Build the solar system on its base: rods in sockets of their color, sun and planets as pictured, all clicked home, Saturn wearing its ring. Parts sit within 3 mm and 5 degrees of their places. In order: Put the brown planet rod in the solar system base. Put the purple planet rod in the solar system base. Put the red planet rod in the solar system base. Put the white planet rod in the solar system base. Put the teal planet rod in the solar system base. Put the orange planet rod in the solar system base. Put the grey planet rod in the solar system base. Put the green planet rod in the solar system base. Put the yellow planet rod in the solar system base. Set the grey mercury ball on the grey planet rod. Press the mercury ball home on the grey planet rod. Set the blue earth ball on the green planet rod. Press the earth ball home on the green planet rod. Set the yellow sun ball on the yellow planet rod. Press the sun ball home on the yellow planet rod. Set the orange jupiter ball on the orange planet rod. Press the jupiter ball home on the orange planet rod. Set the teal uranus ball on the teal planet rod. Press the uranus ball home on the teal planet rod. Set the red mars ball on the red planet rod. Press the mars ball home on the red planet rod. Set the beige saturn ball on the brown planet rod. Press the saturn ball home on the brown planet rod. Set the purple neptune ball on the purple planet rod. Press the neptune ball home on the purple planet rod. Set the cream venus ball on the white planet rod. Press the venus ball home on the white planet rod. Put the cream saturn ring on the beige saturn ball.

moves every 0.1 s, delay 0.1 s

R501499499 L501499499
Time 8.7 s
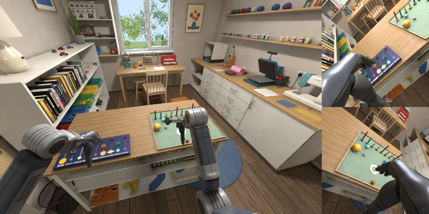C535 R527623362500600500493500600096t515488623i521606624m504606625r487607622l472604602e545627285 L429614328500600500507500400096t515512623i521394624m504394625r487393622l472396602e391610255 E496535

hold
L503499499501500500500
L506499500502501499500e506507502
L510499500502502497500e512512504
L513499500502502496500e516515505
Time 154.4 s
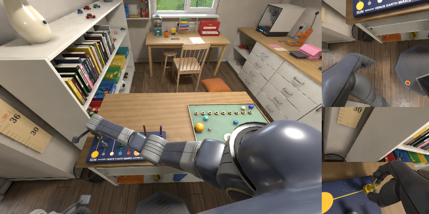C548 R404668343502600500422501563025t515526624i524566625m506567626r490541563l479540557e496613296 L436651242532585458550447432096t515512623i521394624m504394625r487393622l472396602e471628190 E474548

Rr500500502
R501492500r500500502
R502482500500501501500l500499501
R507469502500503501500r500499501
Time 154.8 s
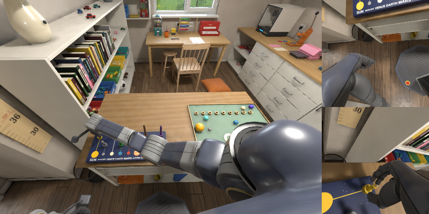C548 R404664343501600500422501563025t515526624i524566625m506567626r490541565l478540559e497614296 L436651242532585458550447432096t515512623i521394624m504394625r487393622l472396602e471628190 E474548

R515459505500505500500t500501500
R526462511500508500500l501499501
R537472516500512499500t500497500i500504500m501504500
R545485520500515499500t500493500i500507500m501506500
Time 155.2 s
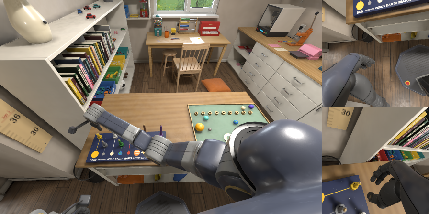C548 R415649348501600500431501572026t515526624i524567625m506568626r490540566l479539560e502617297 L436651242532585458550447432096t515512623i521394624m504394625r487393622l472396602e471628190 E474548

R548495521500516500500t500494500
R549502521500517500500m500503500
R549504522500517500500
R549505521500516499500
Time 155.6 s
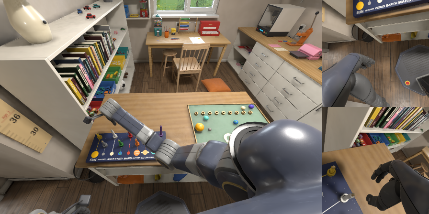C548 R436648357500600500452500588037t515521624i524573625m507573626r490540566l479539560e511624295 L436651242532585458550447432096t515512623i521394624m504394625r487393622l472396602e471628190 E474548

R549505520500516499500
R549505519500517500500
R550505517500517500500
R550504515500516499500
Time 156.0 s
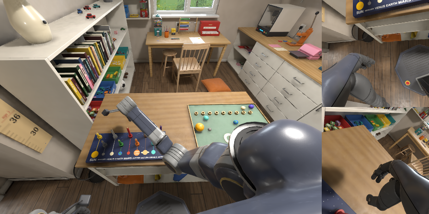C548 R458651366500600500476500597038t515521624i524573625m507573626r490540566l479539560e519629293 L436651242532585458550447432096t515512623i521394624m504394625r487393622l472396602e471628190 E474548

R550504513500516499500
R551504510500516500500
R552504508500516500500
R553504505500515500500
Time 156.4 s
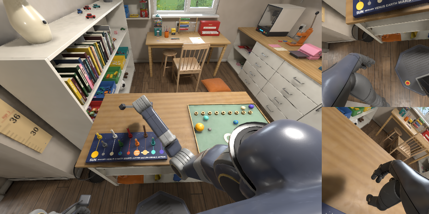C548 R481653371500600499501501600038t515521624i524573625m507573626r490540566l479539560e526632289 L436651242532585458550447432096t515512623i521394624m504394625r487393622l472396602e470628190 E474548

R552504503500515500500
R552504501500515499500
R553504499500514499500
R552504496500514500500
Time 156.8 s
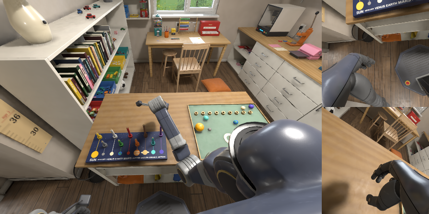C548 R504655372500600499523501597038t515521624i524573625m507573626r490540566l479539560e532635283 L436651242532585458550447432096t515512623i521394624m504394625r487393622l472396602e470628190 E474548

R552503494500514500500
R552503492500513499500
R551504491500513499500
R551504491501513500500
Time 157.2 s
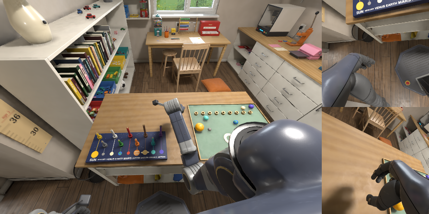C548 R527657369500600499543501590038t515521624i524573625m507573626r490540566l479539560e537637277 L436651242532585458550447432096t515512623i521394624m504394625r487393622l472396602e470628190 E474548

R552503491501513500500
R552503490500513500500
R551503490500513500500
R551503491500513500500
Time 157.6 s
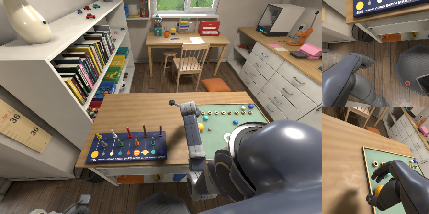C548 R550658366499600500560500580038t515521624i524573625m507573626r490540566l479539560e539637272 L436651243532585458550447432096t515512623i521394624m504394625r487393622l472396602e470628190 E474548

R551504490500513499500
R551504490500513499500
R551505491500512500500
R545514492500511500500
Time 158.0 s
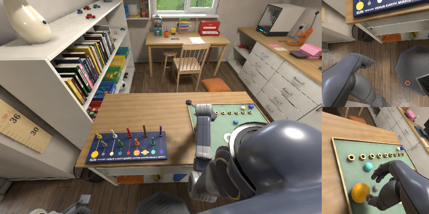C548 R573660362499600500575501566038t515521624i524573625m507573626r490540566l479539560e539637272 L436651242532585458550447432096t515512623i521394624m504394625r487393622l472396602e470628190 E474548

R536525493500509499500
R521527495500506499500
R507521497
R501511499
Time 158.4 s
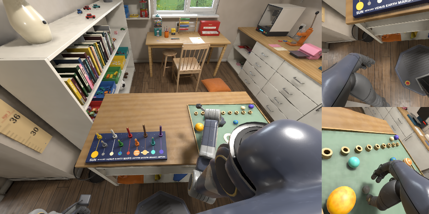C548 R584671360500600500581501559038t515521624i524573625m507573626r490540566l479539560e539637271 L436651242532585458550447432096t515512623i521394624m504394625r487393622l472396602e470628190 E474548

hold
hold
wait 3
R499499498
hold
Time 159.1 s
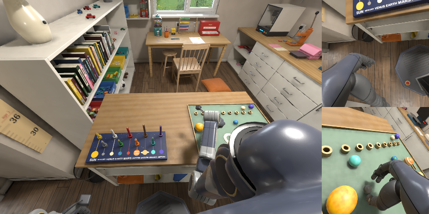C548 R584672360500600500581500559038t515521624i524573625m507573626r490540566l479539560e540637271 L436651242532585458550447432096t515512623i521394624m504394625r487393622l472396602e470628190 E474548

R499500499
hold
hold
R500506499
R500514499
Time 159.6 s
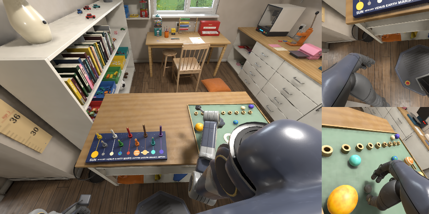C548 R583672360500600500581500559038t515521624i524573625m507573626r490540566l479539560e540637270 L436651243532585458550447432096t515512623i521394624m504394625r487393622l472396602e470628190 E474548

R500516499
R500514499
R500508500501500500500
hold
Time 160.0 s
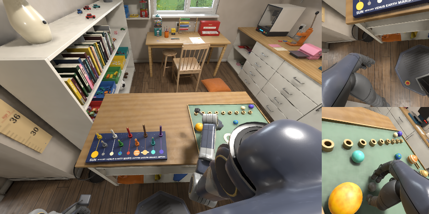C548 R583679360500600500581500559038t515521624i524573625m507573626r490540566l479539560e540638269 L436651243532585458550447432096t515512623i521394624m504394625r487393622l472396602e470628190 E474548

hold
Rt500504500i500496500m500495500
Rt500505500i500495500m500494500
Rt500505500i500495500m500494500
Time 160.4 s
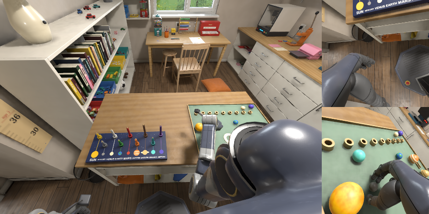C548 R583679360500600500581500559031t515523624i524570625m506569626r490540566l479539560e540638269 L436651243532585458550447432096t515512623i521394624m504394625r487393622l472396602e470628190 E474548

Rt500504500i500495500m500494500
Rt500503500i500495500m500494500
Rt500503500i500495500m500494499
Rt500504500i500495500m500494499
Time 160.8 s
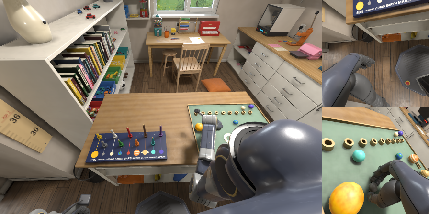C548 R583679360500600500581500559021t515527624i524564625m506563626r490540566l479539560e540638269 L436651243532585458550447432096t515512623i521394624m504394625r487393622l472396602e470628190 E474548

Rt500499500i500495500m500499500
Ri500495500
Rt500502500i499499500m500499500
Rt500509498i499499499m500496498r500500499l500501499
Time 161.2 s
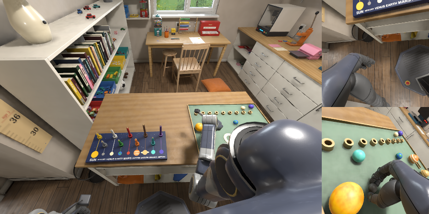C548 R583679360500600500581500559020t515526625i524560626m507561626r490540566l479539560e540638269 L436651243532585458550447432096t515512623i521394624m504394625r487393622l472396602e470628190 E474548

Rr500500497l500500497
R500499499t500507499i500498499m500497499
R500494499i500497499m499496499r500500497l500500497
R500487499r500501498
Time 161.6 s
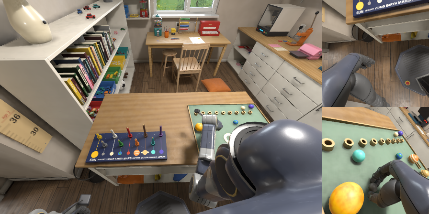C548 R583678360500600500581500559018t515528625i524561625m507561626r490540563l479539557e540638269 L436651243532585458550447432096t515512623i521394624m504394625r487393622l472396602e470628190 E474548

R500479499t501506499r500501498l500501498
R500475499m500497499r500501498
R500478499
R500484499r500501498l500501499
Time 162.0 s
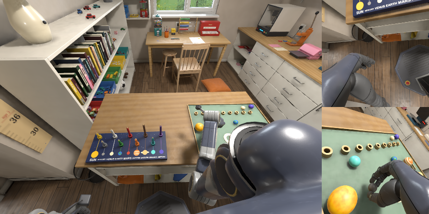C548 R583669360500600501581500559017t515528625i524561625m506560625r490541560l478540555e540637271 L436651243532585458550447432096t515512623i521394624m504394625r487393622l472396602e470628190 E474548

R500491499t500507498i499496499
hold
Rl501500499
hold
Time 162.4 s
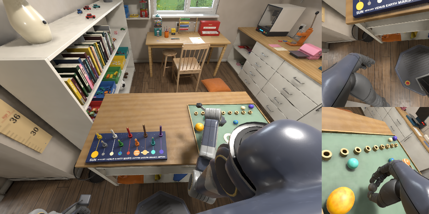C548 R583667360500600500581500559017t515529624i524561625m506560626r490542559l478541554e540637272 L436651242532585458550447432096t515512623i521394624m504394625r487393622l472396602e470628190 E474548

R500498499
R500492499r500501499
R498483498500499500500m500496498
R491471496500497500500t501507498l500500499
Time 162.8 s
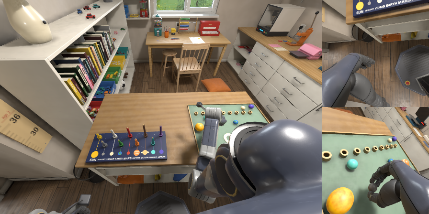C548 R583663360500600500580500559017t515529624i524561625m506560625r490542558l479541553e539637273 L436651243532585458550447432096t515512623i521394624m504394625r487393622l472396602e470628190 E474548

R482463493500494500500
R470468488500490500500t501508498m500497499
R459479484500486500500r499500499
R455489482500484500500
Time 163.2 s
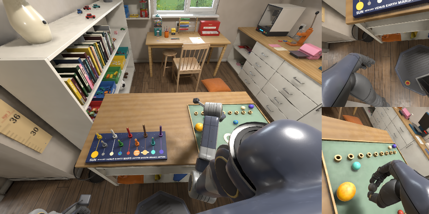C548 R570650355500600501571499571017t515529624i524561625m506560625r490542558l479541552e540638269 L436651242532585457550447432096t515512623i521394624m504394625r487393622l472396602e470628190 E474548

R453494482499483501500
R452496482499483501500
R453497482500483500500
R452497482500483500500
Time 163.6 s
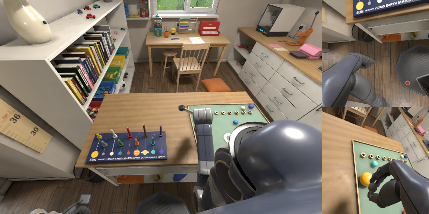C548 R549648347501600500550499587017t515529624i524561625m506560625r490542558l478541552e544637258 L436651243532585458550447432096t515512623i521394624m504394625r487393622l472396602e470628190 E474548

R452496482500484501500
R452496483500484501500
R452497485499483501500
R452497487499483500500
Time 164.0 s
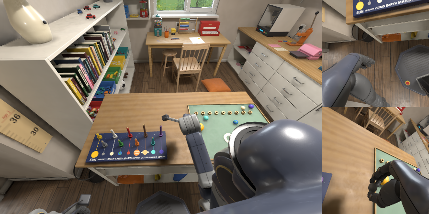C548 R527647340500600500526500597017t515529624i524561625m506560625r490542558l478541552e548636254 L436651243532585458550447432096t515512623i521394624m504394625r487393622l472396602e470628190 E474548

R451496487500484500500
R451496488500484501500
R451496490500484501500
R451496491500484500500
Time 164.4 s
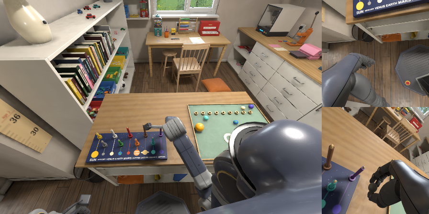C548 R505645335500600500501500600017t515529624i524561625m506560625r490542558l478541552e548637259 L436651243532585458550447432096t515512623i521394624m504394625r487393622l472396602e470628190 E474548

R450497491500484500500
R450497493500484501500
R450496494500484501500
R450496495500484500500t499508499l500501500
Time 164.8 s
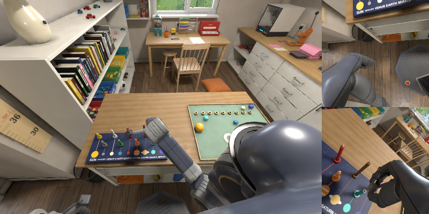C548 R483644332500600500477500597017t515529624i524561625m506560625r490542558l478541552e541638269 L436651243532585458550447432096t515512623i521394624m504394625r487393622l472396602e470628190 E474548

R450496496500485500500
R451496498500485501500
R450496498500485501500
R450496498500485501500
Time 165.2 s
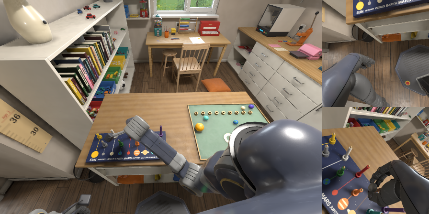C548 R460642331501600500454500589017t514529625i524561625m506561626r490542557l478542552e530635280 L436651243532585458550447432096t515512623i521394624m504394625r487393622l472396602e470628190 E474548

R450496498500485501500
R450496498500485501500
R451496499500485501500t501508498
R451497499500485501500
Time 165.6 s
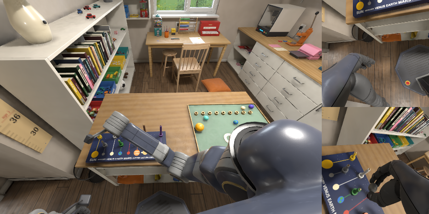C548 R437641330501600500435500576017t514529625i524561625m506561626r490542557l478542552e518630289 L436651242532585458550447432096t515512623i521394624m504394625r487393622l472396602e470628190 E474548

R452499499500485501500
R458511499500487501500
R467522499500490501500
R482523499500495501500
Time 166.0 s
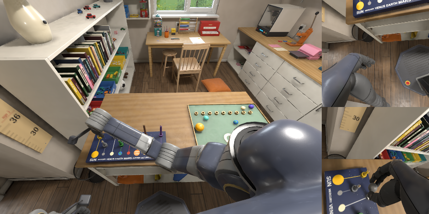C548 R418645330501600500421501561017t514529625i524561625m506561626r490542557l478542552e508623294 L436651242532585458550447432096t515512623i521394624m504394625r487393622l472396602e471628190 E474548

R494519499500498501500
R501511500
R502503500
hold
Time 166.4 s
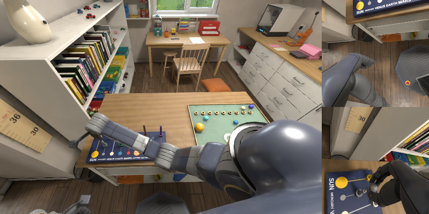C548 R416651330500600499420501560017t514529625i524561625m506561626r490542557l478542552e509624293 L436651242532585458550447432096t515512623i521394624m504394625r487393622l472396602e471628190 E474548

Rt502508498i499495499
hold
hold
R502499500
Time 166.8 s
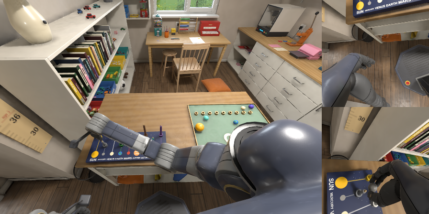C548 R416651330500600499420500560017t515529625i524561626m506561626r490542557l478542552e509624293 L436651242532585458550447432096t515512623i521394624m504394625r487393622l472396602e471628190 E474548

hold
hold
hold
R502506499501500500500
R503513499
